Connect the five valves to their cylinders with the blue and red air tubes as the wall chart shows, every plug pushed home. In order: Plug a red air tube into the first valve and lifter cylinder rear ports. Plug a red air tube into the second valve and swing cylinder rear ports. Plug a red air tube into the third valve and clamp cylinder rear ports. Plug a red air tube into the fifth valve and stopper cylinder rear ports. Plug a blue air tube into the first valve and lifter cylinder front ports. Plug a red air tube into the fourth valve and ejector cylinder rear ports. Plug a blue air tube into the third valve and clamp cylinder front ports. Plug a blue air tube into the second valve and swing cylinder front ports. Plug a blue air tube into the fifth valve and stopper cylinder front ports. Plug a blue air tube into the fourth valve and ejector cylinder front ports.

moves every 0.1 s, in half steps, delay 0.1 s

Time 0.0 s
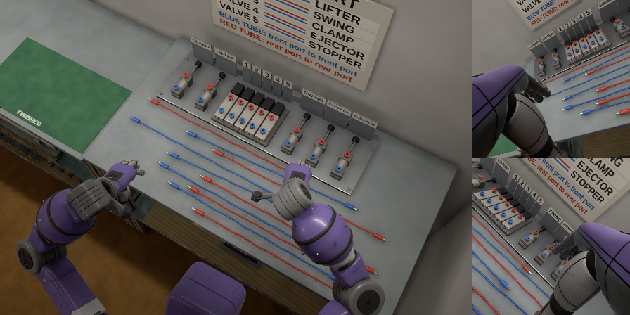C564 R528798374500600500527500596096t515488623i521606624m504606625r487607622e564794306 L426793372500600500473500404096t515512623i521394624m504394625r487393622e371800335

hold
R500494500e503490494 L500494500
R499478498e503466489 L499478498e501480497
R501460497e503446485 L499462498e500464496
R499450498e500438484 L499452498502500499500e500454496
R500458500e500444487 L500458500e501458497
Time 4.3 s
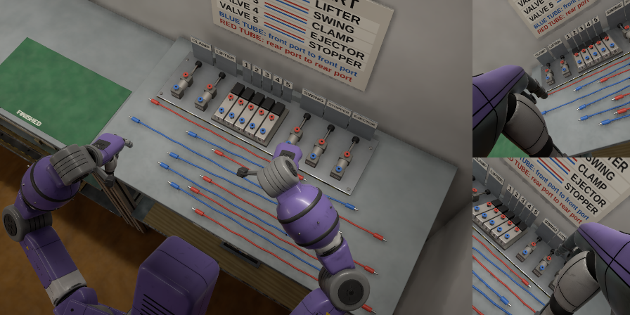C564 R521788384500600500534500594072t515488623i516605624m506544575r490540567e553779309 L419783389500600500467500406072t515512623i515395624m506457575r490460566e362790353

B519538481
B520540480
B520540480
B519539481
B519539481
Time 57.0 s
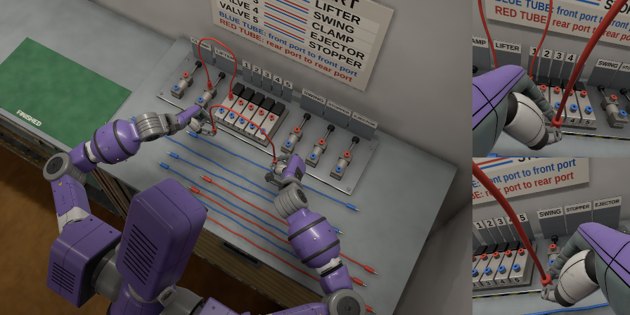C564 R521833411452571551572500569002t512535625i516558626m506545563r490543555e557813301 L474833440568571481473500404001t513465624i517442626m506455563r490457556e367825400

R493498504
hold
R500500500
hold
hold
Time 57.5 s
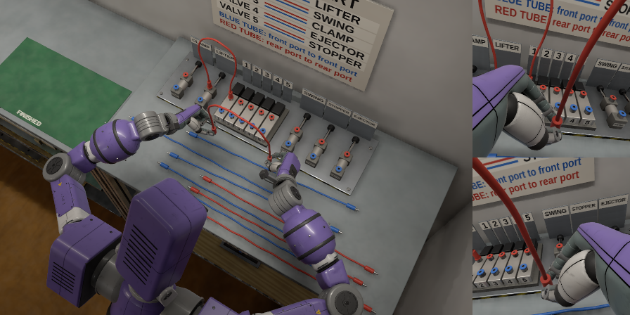C564 R518833413451571551572500569002t512535625i516558626m506545563r490543555e557814304 L473833440568571481473500404001t513465624i517442626m506455563r490457556e367825400

hold
Rt503514496i502487496
hold
hold
hold
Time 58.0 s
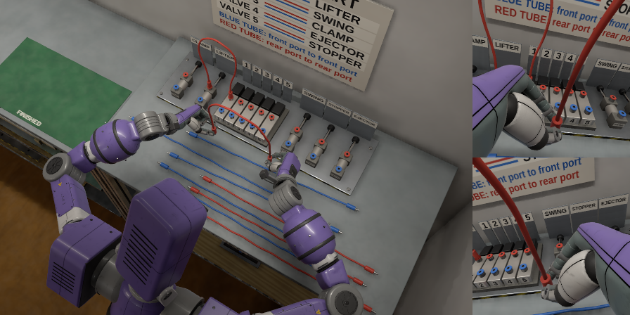C564 R519833413451571551572500569001t512535625i516558626m506545563r490543555e557814304 L474833440568571481472500404001t513465624i517442626m506455563r490457556e367825400

hold
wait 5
R503500506500502500500 L503500506500494500500
R508502514499506501500 L507502513500486500500
R514504523499510501500 L511504520500478500500
R518504527499512501500 L515506524499470501500
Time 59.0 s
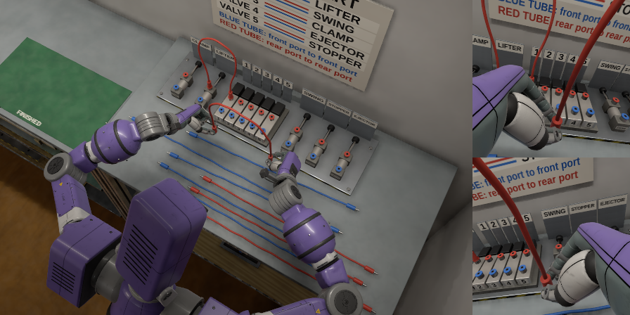C564 R519833414452571552573500568001t512535625i516558626m506545563r490543555e556814305 L474834441568571483477500403001t513465624i517442626m506455563r490457556e368825400

R521504530499514499500 L516506529499466501500
R521504533497514500500 L519506531500464500500t503484495i502515495
R521504536499514501500 L519508531500464500500t502486496i501513496e548508512
R522506534499516501500 L521508530499464501500t503484495i502515495
R522506534500516500500 L519506531499464501500t502486496i501513496m500499499r500500499
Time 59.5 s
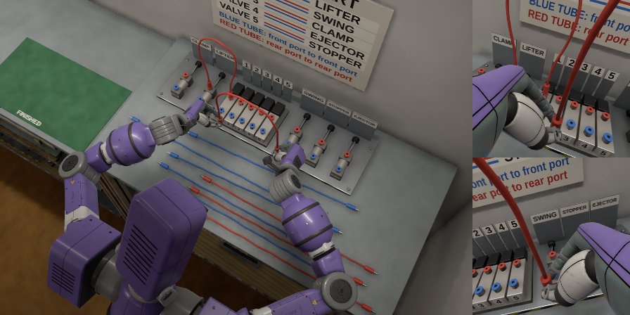C564 R525835422457571556581502559001t512535625i516558626m506545563r490543556e554815312 L479835449570571503505499400001t513465624i517442626m506455563r490457556e378828403

R521506533500516500500e487496529 L521508530500464503500t503484495i502516494
R522504534499516501500 L521506530501462501500t503487496i501513495
R522504534497516500500 L521506530500464500500t503485495i502516494
R522506534497514500500 L522508531499464501500t503482493i503518493
R519504534500514500500 L522506531499464501500t503484495i503516495
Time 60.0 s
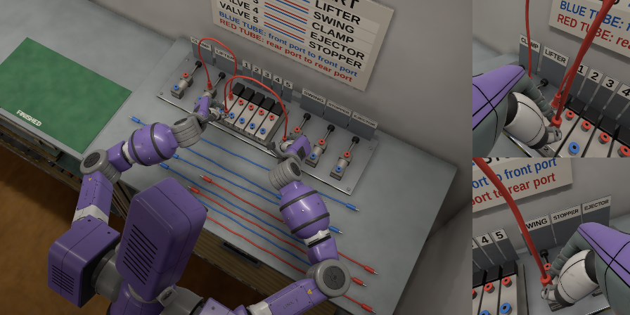C564 R531836431465572560588503547001t512535625i516558626m506545563r490543556e550814320 L483837458565572524537498407002t513465624i516441626m506454562r490457555e393830405

R521504533500516500500 L522508529500464503500t503482494i503518494
R521504533499516499500t503515495i502486495 L521508530501464501500t504480492i504520492e571488501
R522506534497516500500t503513496i502487495 L522508531500464500500t504478491i504523490e571484498
R522506534499516501500 L522508531499464501500t504480493i503521492e577484493
R521508533499514501500t504516495i503484494 L524510530499464501500t504478492i502522491e581480489
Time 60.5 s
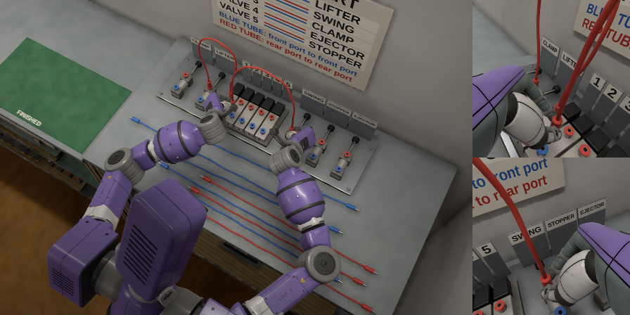C564 R536837440473573563594504535001t512535625i516558626m506545563r490543556e544814329 L489839467553573543565498424001t513464624i518442626m506454562r490457555e412828405

R519512531500514500500t503514496i502487496 L522512529500464503500t505475490i504524489
R516518529500512500500t503515495i503486495 L521512527501474501500i504526488
R514522523500508500500t503517494i503483494 L518514524500482500500t506475490
R507524513t502513496i502487496 L512516519t508476490
R504522504i501487495 L508514511
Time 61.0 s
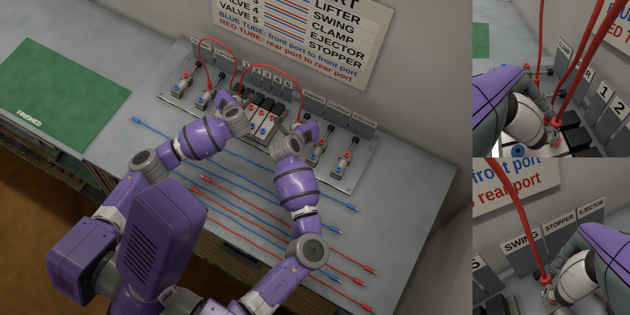C564 R542841448479573565597506525001t513535625i517558626m506545563r490543556e538814336 L494842475539574555582498443000t510463624i517442626m506454562r490457555e430823401

R501514501t503512496 L503510506t509478492i504522491
Lt508485495i502514495
Rt503513496 Lt508487496i502511496
Li502512496
Lt503487496
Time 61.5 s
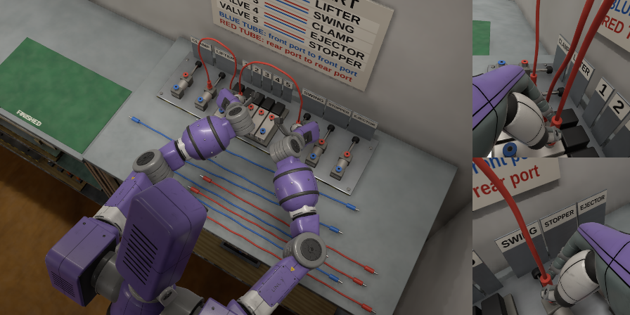C564 R542844449480573565597505524001t513535625i516558626m506545563r490543556e537816336 L495844476539574555583498444002t515465624i516441626m506454562r490457555e432823400

Lt500487496
hold
hold
hold
hold
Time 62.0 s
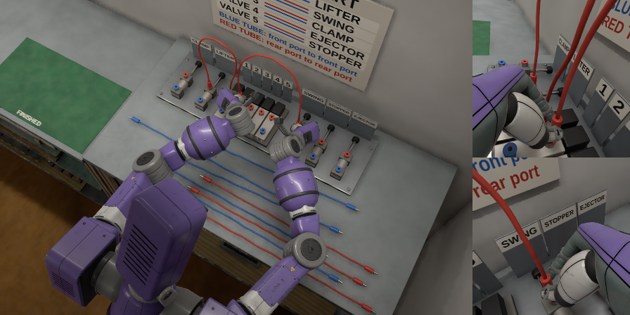C564 R542844449480573565597505524001t513535625i516558626m506545563r490543556e537816336 L495844476539574555583498444002t515465625i516441626m506454562r490457555e432823400

hold
R499504499 L501502499507500507500
R499508499 L503506497511500514500
R500510500e501498499 L503508497512500516500t499487496
R500508500 L503506497511500514500
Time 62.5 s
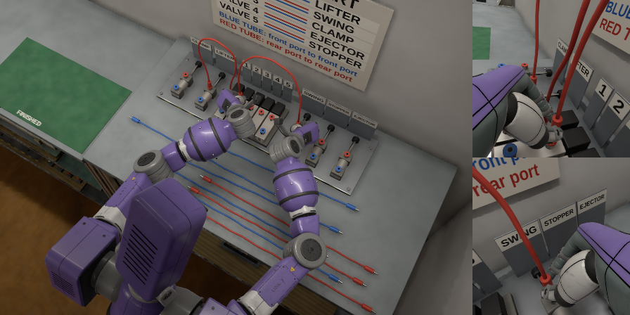C564 R542845449480573565597505524001t513535625i516558626m506545563r490543556e537816336 L495845476536573558583504444002t515465625i516441626m506454562r490457555e433823400

R500508500 L500506497507500510500
R500510500 L500506497
L500508500
L500510500
L500510500t502486495i503515495
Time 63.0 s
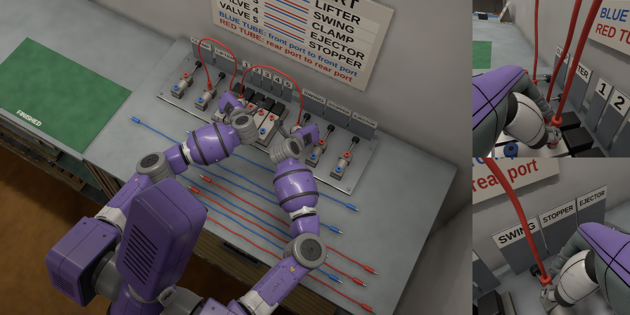C564 R542847449480573565597505524001t513535625i516558626m506545563r490543556e537817336 L495846476530572562582513444001t513464624i516441626m506454562r490457555e434824399

Lt502483494i503517494
Lt502481493i503520493
R500502500499500501500 Lt501479492i503522491
Lt502477491i504524490
Lt502475489i504527488
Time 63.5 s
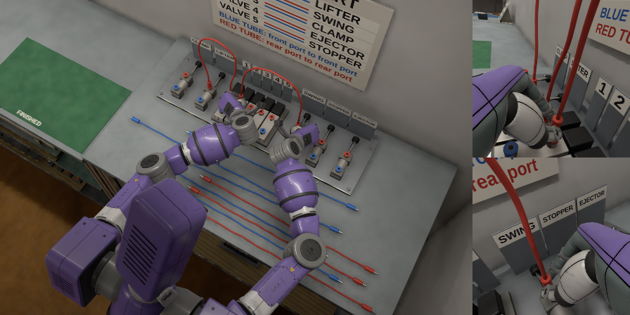C564 R542847448479573565597506524001t513535625i516558626m506545563r490543556e537817336 L495846476531572562582513444001t514464624i516441626m506454562r490457555e434824399

hold
hold
hold
hold
hold
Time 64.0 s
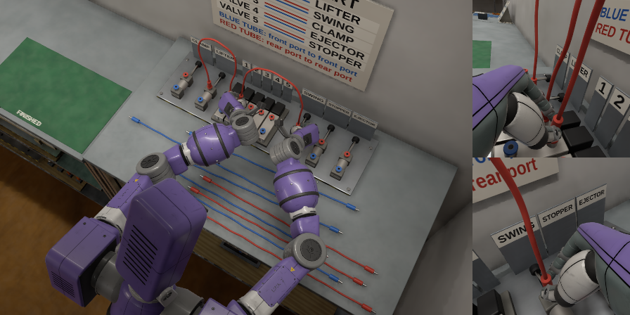C564 R542847448479573565597506524001t513535625i516558626m506545563r490543556e537817336 L495846476531572562582513444000t513463624i518442626m506454562r490457555e434824399

L499500501
L499494501
L499492501
Lt505483494i501520492
Lt508490497i500513495
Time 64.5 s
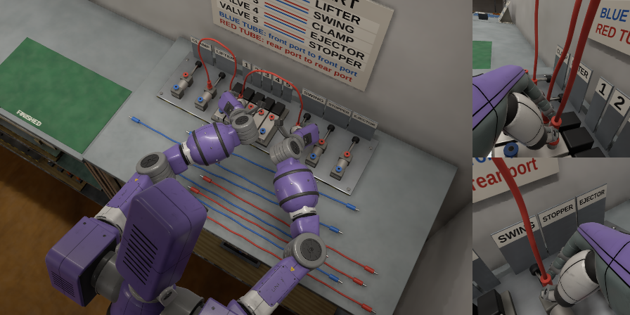C564 R542847449479573565597506524001t513535625i516558626m506545563r490543556e537817336 L495846476530572562582513444000t509462623i518442626m506454562r490457555e434824399

Lt510489497
Li502512496
Lt505487496
hold
hold
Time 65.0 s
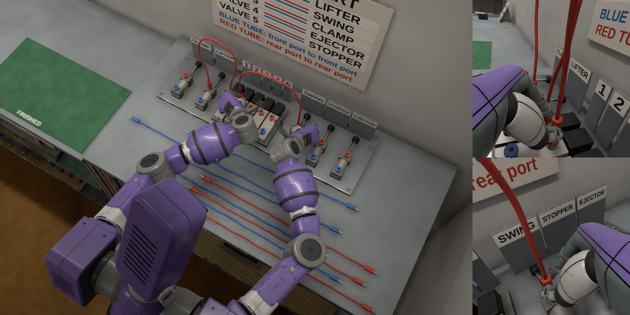C564 R542847449479573565597506524001t513535625i516558626m506545563r490543556e537817336 L495845476530572562582513444002t515465624i516442626m506454562r490457555e434824399

hold
hold
Lt500487496i502513496
hold
hold
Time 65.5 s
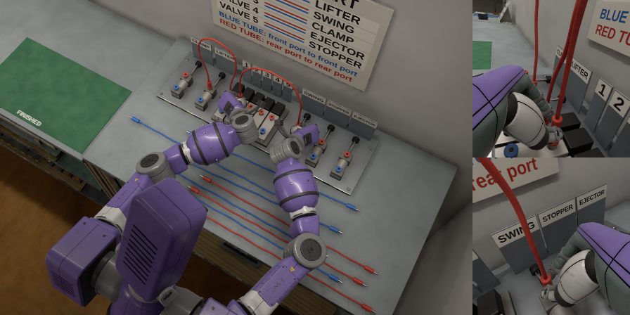C564 R542847449479573565597506524001t513535625i516558626m506545563r490543556e537817336 L495845476530572562582513444002t515465624i516441626m506454562r490457555e434824399

hold
hold
hold
hold
hold
L499500504490500493500
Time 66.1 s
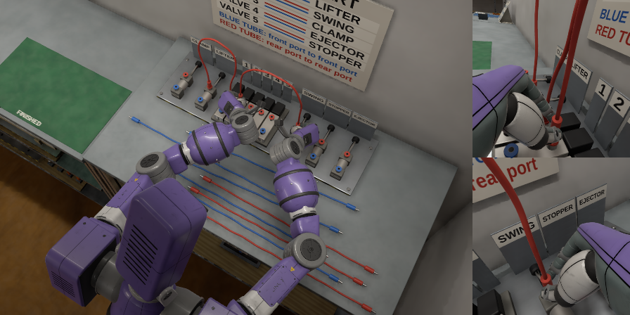C564 R542847449479573565597506524001t513535625i516558626m506545563r490543556e537817336 L495845476530572562582513444002t514465624i516441626m506454562r490457555e434824399

L498502507483500488500
L498502507487500490500
L499506501
L497510500
L500510500
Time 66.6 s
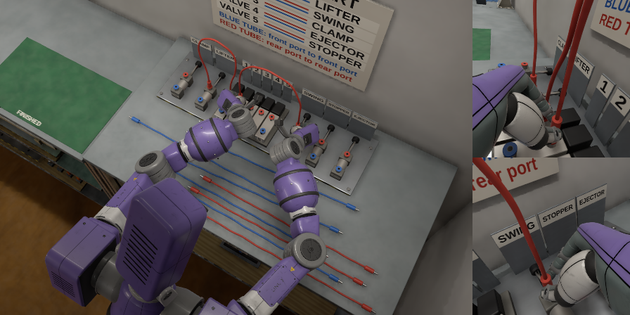C564 R542847448479573565597506524001t513535625i516558626m506545563r490543556e537817336 L495846477535575556583504444002t514465624i516441626m506454562r490457555e434823399

L500508500
hold
Lt501485495i503516495
Lt500482494i503518493
Lt501480493i504521492
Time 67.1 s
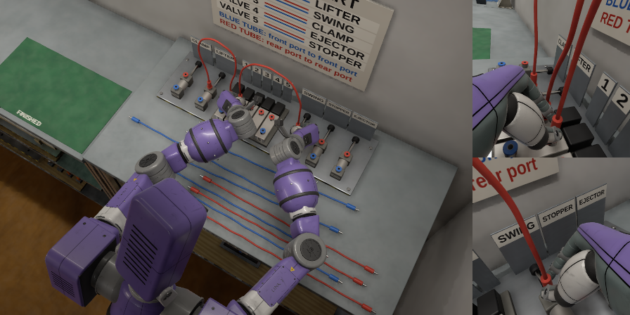C564 R542847448479573565597506524001t513535625i516558626m506545563r490543556e537817336 L495847477535575556583504444001t514465624i516442627m506454562r490457555e434824399

Lt502477491i504523490
Lt502475490i504524490
Lt503474489i502525488
R499500501 Li505525489
hold
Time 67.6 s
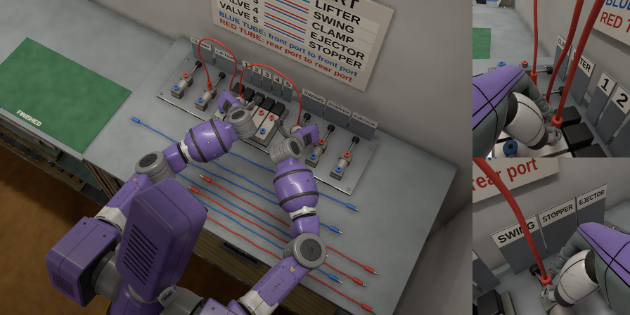C564 R542847448479573565597506524001t513535625i516558626m506545563r490543556e537817336 L495847476535575556583504444001t513464624i516442626m506454562r490457555e434824399

hold
hold
R500506500t504516495i502486495 L499510501t504471487i506529486m500500501
R501512501t504518494i502484494 L499516501t505467484i507532483
R501520501t504520493i503482493 L499522501t505466483i507533482
R499526501t504523491i504479491 L500526503
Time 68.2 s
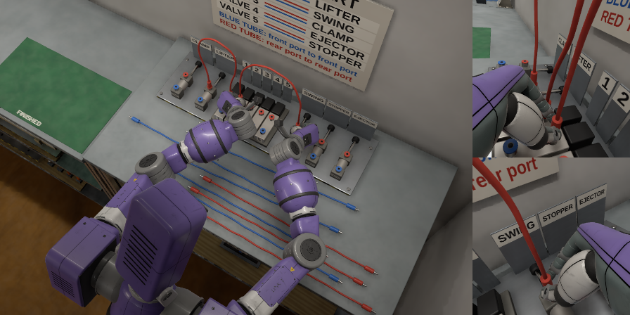C564 R542848449479573565597506524001t513535625i516558626m506545563r490543556e537817336 L495848476535575556583504444000t513464624i516443626m506455563r490457555e434824399

R499526501t504526489i504476489 L500530503t505467484
R500528503t504529487i505473487 L500530503
Rt504532485i505470485 L500524503
R500520503t504534483i504467482 L499522504
R500504503 L499510504e499492504
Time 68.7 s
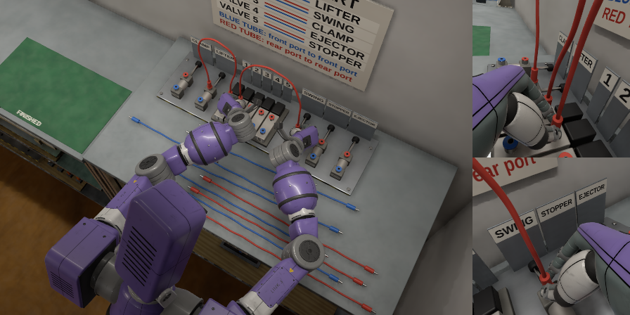C564 R542850448479573566597506524000t514536624i517558626m506545563r490543556e536819336 L495850476536574557583504444000t514463624i516442626m506454563r490457555e434826399

R500494503 L499500504
R500492503 L499498504
Rt506531486i505470485 L500500503
Rt507532485i505468484
Rt508534483i506467482
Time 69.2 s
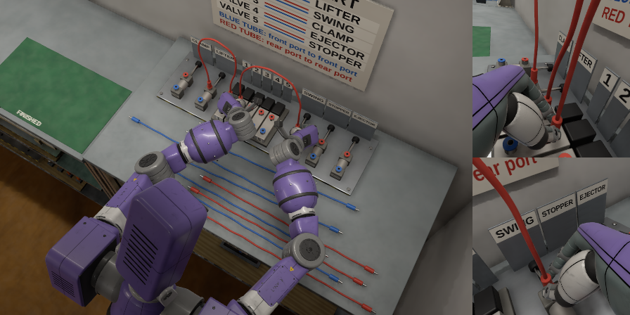C564 R542850449479573565597506524000t512536624i517558626m506545563r490543556e536818337 L495850476535575556583504444000t512464624i516443626m506454563r490457555e433824399

Rt506526489i505474488 Lt504474489i505526488
Rt502509497i501491497 Lt501491497i501509497
Rt500499500i501500500 Lt500501500i500499500
Rt500499500i500501500 Lt500501500i500499500
Rt501498500i500502500 Lt500501500i500498500
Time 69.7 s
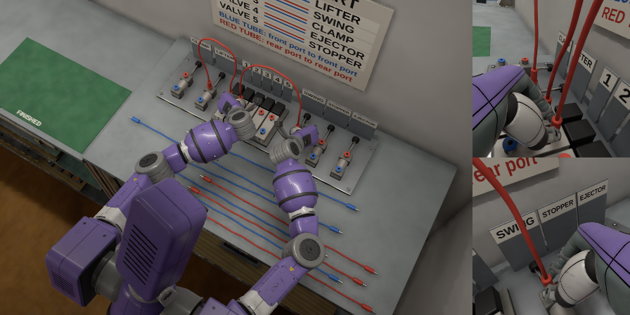C564 R542850449479573565597506524002t511535624i516559626m506545563r490543556e536818337 L495850476535575556583504444002t512465624i516442626m506454563r490457555e433824399

Rt501498500 Lt501501500i500498500
Rt502495500i500505499m500500502r500499502 Lt501504499i499494499m500501502r500501502
Rt503495500r500499505 Lt502506500m500500502r500501505
Rt503497500i499504499m500499507r500499505 Lt503506500m500501504r500503506
Rm500499504r500499505 Lt502502500m500501507r500502507
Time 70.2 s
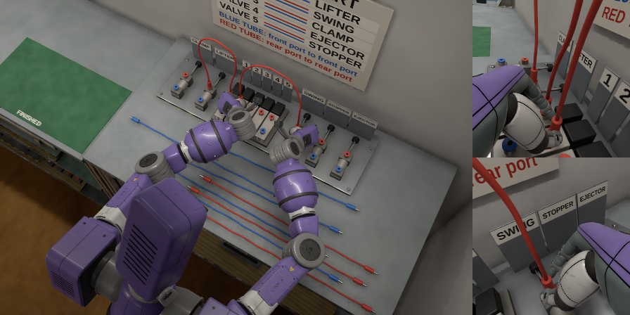C564 R542849449479573565597506524009t512530624i516563625m506545564r490542557e537818336 L494850477535575556583504444009t513470624i515436625m506455565r490458557e434824399

R501500496m500499507r500499505 L499498499r500501505
R505494482t501500500m500500505r500499504 L494494491m500499504r500500504
R508484465m500500505r500499504 L488490481m500500502
R504474441r500499502e546492450 L479482470i500501500m500500502r500500502
R500466419e555488433 L470478463499500501500t500499501m500501503
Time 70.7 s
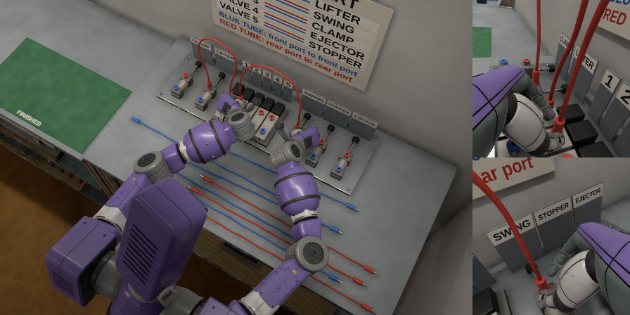C564 R543848445479573565597506524010t515529624i515565625m506543573r490541565e540818333 L493849475535575556583504444012t515472624i515434625m507456571r490460565e431825400

R495464402490494493500e554480429 L461474457496508513500
R493466395480488486500e546472433 L455470457494520525500
R505476393471484478500e541468436 L453472454489530538500
R520488397464480474500e535464438 L456476454488534545500
R537498403461478471500e528466442 L465484450488536548500
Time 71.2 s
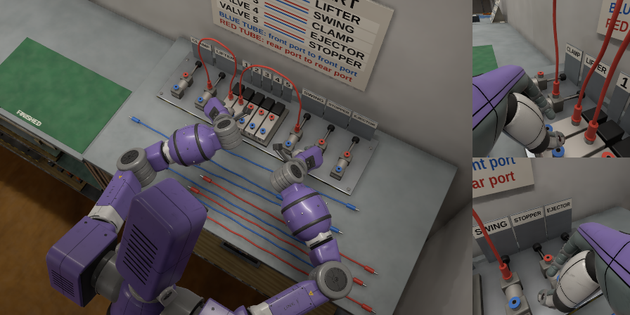C564 R543840420483582555595499530010t515529624i515565625m506543574r490540566e552812316 L483842464529582549574514434010t515471625i515435625m507457574r490460566e418826404

R550504405460478470500e525468440 L471492444486538549500
R555506408460478470500e522472437 L477498439486540549500
R555510408460478470500e517476439 L483502436486538549500e477472511
R555508410461478471500 L488504436486538549500e483448514
R555508413462480472500 L491510436486538549500e491432514
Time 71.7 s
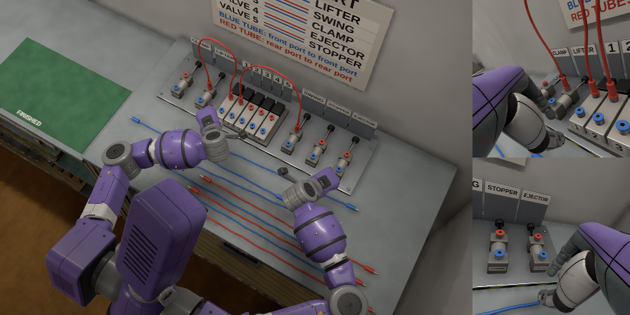C564 R555841394500597522586489550010t515529624i515565625m506543574r490540566e559805300 L475840448505594535538530412010t515471625i515435625m507457574r490460566e409821408

R555512410461480471500 L493512435486538549500e497426511
R554512409462478470500 L493514435488536548500e504432507
R554512412462478470500 L494512433486536546500e516442502
R555512410462480470500 L496514432486538549500e521448499
R554512412462480472500 L495516435488538548500e527456496
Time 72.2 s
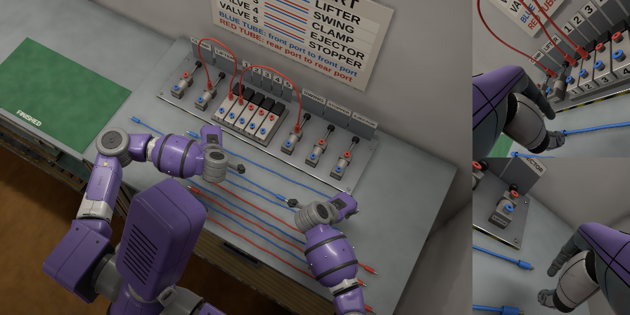C564 R570844370525596491571488569010t515529624i515565625m506543574r490540566e561802283 L472844431474592529493528404010t515471625i515435625m507457574r490460566e409804410

R555514408461480471500 L494524433486538549500e533452493
R552520410462480470500 L495530438486536546500e541442488
R551526412464480471500 L497538442488534545500e547440485
R544542427475486480500 L496544459490524532500e541462485
R533554445486492488500 L496546473493514518500e531482489
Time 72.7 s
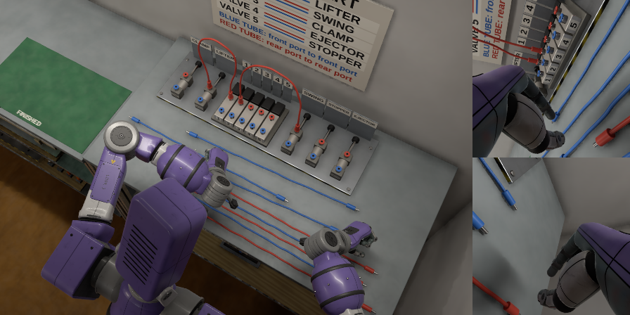C564 R585847346552579469555497583010t515529624i515565625m506543574r490540566e559802266 L469850415447578534454507412010t515471625i515435625m507457574r490460566e418791408

R517552469493496496500 L499540487496506507500e523492492
R506540489 L501528496e513496496
R501526499 L500516500e509502497
hold
R500500500
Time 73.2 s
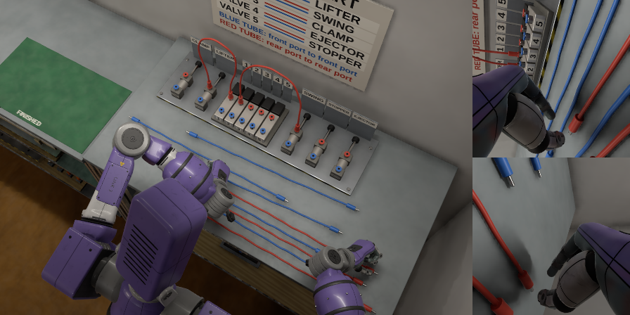C564 R590859338557574465552500586010t515529624i515565625m506543574r490540566e557805260 L468858412443574535448500415010t515471625i515435625m507457574r490460566e423788406

L500502500500500500500
R500504500501500499500 L500504500
R496522501503500494500 L499522496507500502500
R493540501504500487500 L499540493513500502500
R494546500504500487500 L500546494514502500500
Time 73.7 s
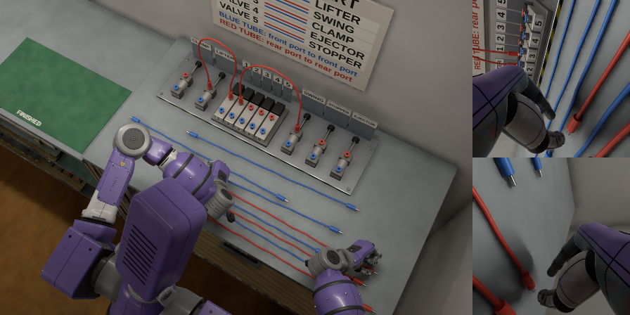C564 R590860338558574466552499586010t515529624i515565625m506543574r490540566e557805261 L468860411443574536448501415010t515471625i515435625m507457574r490460566e424790406

R497542500503500492500 L500542497510502499500
R499524501 L500524500506500500500
R499512499501500499500 L500512500
Rt504501500 Lt505501500
Rt505506499i501493499m500500499r500500499 Lt506502500
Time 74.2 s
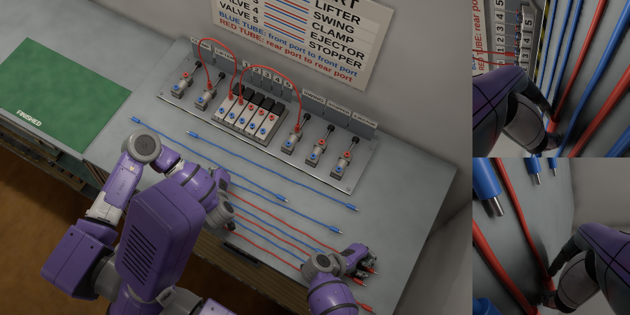C564 R589867338564570468551493585010t511529624i515566625m506543574r490540566e558808263 L468867411442570542448508415009t511470624i515435625m507457574r490460566e429796405

Rt505513497i502487496m500500497r500500497 Lt505497500i500502500
Rt506520494i504479493 Lt505496500i501504500
Rt505520493i504479492m500500497r500500497
Rm500500497r500500497 Lt505495500i501505500
Rm500500497 Li501506500
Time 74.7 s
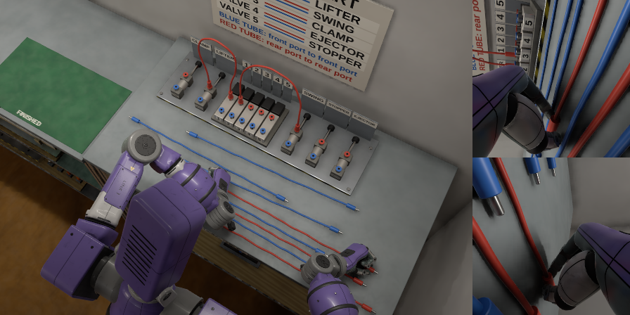C564 R589867338564570468551492585000t513537622i516561624m507543571r490540563e558808263 L468867411443570542447508415007t511469624i515436626m507457574r490460566e429796405

Ri503481493m500500497r500500497 Lt504496501i501507500
Rm500500497r500501497 Lt503496500i501508499
Rt503516494i503480492m500500497 Lt503495500i501510499
Lt503494500i501511499
Rt503517494m500501498r500501498 Lt503499500i501509499
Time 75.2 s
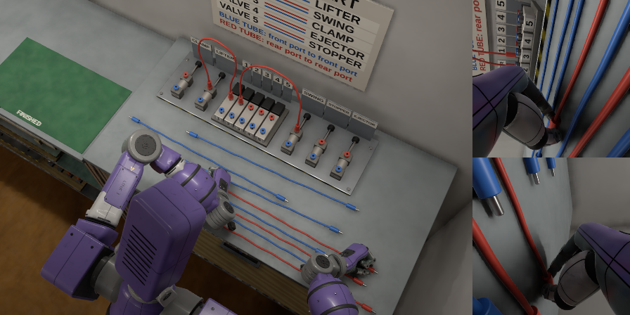C564 R589867338564570469551491585000t513538622i516560624m507543566r490541558e558808263 L469867411443570543447509415003t512465624i515438627m507457574r490460566e429796405

Lt504490497i503515495m500500499r500500499
Lt505482493i504523491m500500497r500500497
R501506499i504479492m500501498r500501499 L497508500t506475489i506529486
R500496500500500506500 L497498497494500497500t505477490m500500497r500500497e491490503
R497486500503502509500 L499486496492498494500t505477490i506531486m500500497r500500497e489484503
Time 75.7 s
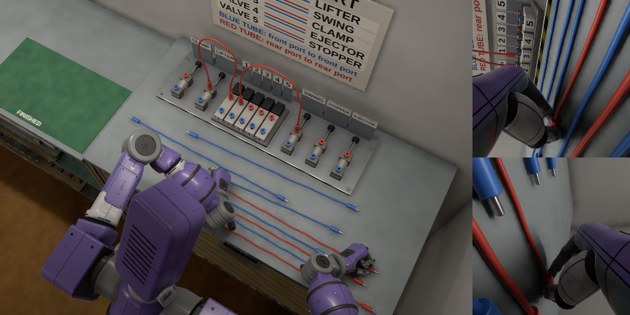C564 R589867338564570469551492585000t513538622i516560624m507545564r490542556e558808263 L469867411443570543447509415000t513462624i515440627m507456572r490460564e429796405

R497476500505506514500 L501474499492492489500t505476490i506529487m500500497e479480507
R499466501510512519500t504516494i500484493 L501464501489486483500t504481494i504521492m500500497r500500497e477470505
R500460503514518520500t505509497i499491497 L503462503488480479500t503487497i502514496m500500497r500500497e473470507
R501460501515524521500t505506498i499494498e500486500 L503462503488476476500t504487496m500500497e469478505
R503460500517522523500e499488493 L500462503488478473500i499515495m500500497r500499497
